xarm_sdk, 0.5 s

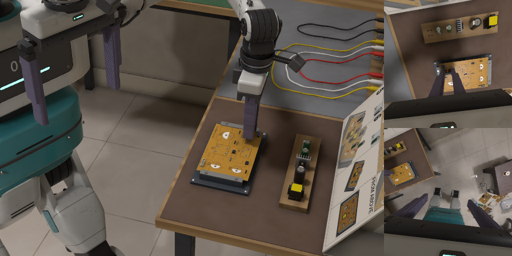R 305 5 318, 0 0 -100, 0 -100 0, 128. L 337 411 49, 0 0 -100, 49 -87 0, 21. Base. Camera 976 -418 877, -55 56 -62, 70 71 2
right.set_servo_cartesian([304.7, 4.7, 317.6, 180.0, 0.1, -0.1])
right.set_gripper_position(850)
left.set_servo_cartesian([336.9, 411.2, 49.3, -179.8, -0.1, 29.2])
left.set_gripper_position(139)
base.move(0.0, 0.0, 0.0)

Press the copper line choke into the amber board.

right.set_servo_cartesian([304.8, 4.7, 317.5, 180.0, 0.1, -0.1])
left.set_servo_cartesian([337.0, 411.1, 30.5, -179.9, 0.0, 29.2])
left.set_gripper_position(0)
base.move(-0.3, 0.0, 0.0)
